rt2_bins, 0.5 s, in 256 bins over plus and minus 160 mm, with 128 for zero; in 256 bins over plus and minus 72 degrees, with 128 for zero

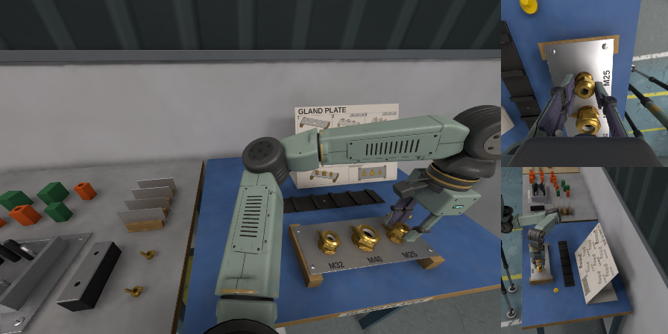R 437 -411 969, 0 0 -100, -100 9 0, 33. Base. Camera 243 -11 1323, 81 -11 -58, -13 -99 0

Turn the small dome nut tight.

0 128 128 128 128 128 199 166 128 128 128
